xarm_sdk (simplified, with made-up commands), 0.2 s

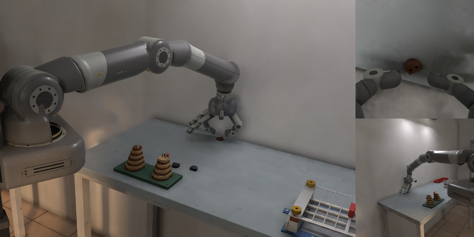R 843 205 30, 13 16 -98, -71 71 2, 37, tips 0 -31 158, 30 124 157, 0 29 160, -30 125 157. Base. Camera -145 -922 638, 53 77 -35, 83 -55 5
arm.set_servo_cartesian([843.4, 204.9, 29.7, 178.8, 11.7, -135.1])
arm.set_gripper_position(204)
arm.move_thumb(0.0, -31.3, 157.8)
arm.move_index(30.3, 124.4, 157.1)
arm.move_middle(0.0, 28.7, 160.3)
arm.move_ring(-30.3, 124.7, 157.0)
base.move(0.0, 0.0, 0.0)

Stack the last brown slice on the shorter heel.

arm.set_servo_cartesian([844.2, 205.3, 11.6, 178.8, 11.8, -135.1])
arm.set_gripper_position(195)
arm.move_thumb(0.0, -28.9, 157.9)
arm.move_index(30.3, 123.8, 157.8)
arm.move_middle(0.0, 26.8, 160.3)
arm.move_ring(-30.3, 124.8, 157.3)
base.move(0.1, 0.0, 0.0)
